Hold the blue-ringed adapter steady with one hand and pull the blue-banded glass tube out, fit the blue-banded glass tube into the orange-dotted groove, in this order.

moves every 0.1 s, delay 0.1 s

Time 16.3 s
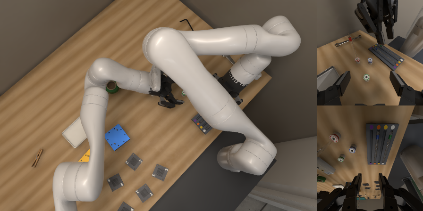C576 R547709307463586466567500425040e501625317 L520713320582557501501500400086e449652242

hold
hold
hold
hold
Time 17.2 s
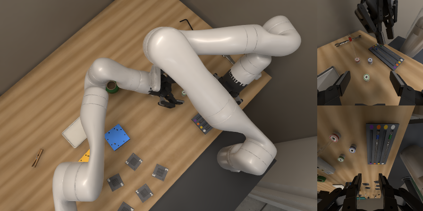C576 R547708307462586466567500425040e501625318 L520713320582557501501500400086e449652242

done
